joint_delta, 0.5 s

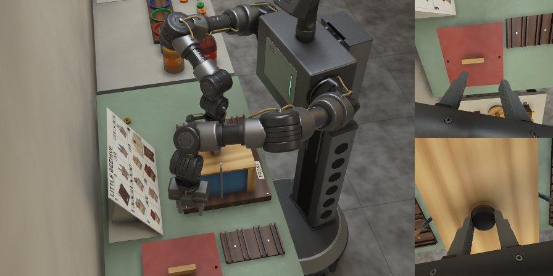R joints 107 -6 -106 110 -68 10 38, 390 28 968, 0 0 -100, -21 -98 0, 33. L joints 124 28 -132 80 -71 33 14, 598 336 1088, 0 0 -100, -85 53 0, 50. Torso joints 748. Base. Camera 868 1213 2382, -24 -64 -73, -92 38 -3

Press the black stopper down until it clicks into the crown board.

R500500500503500498503517 L501500500501500500500500 B500500500
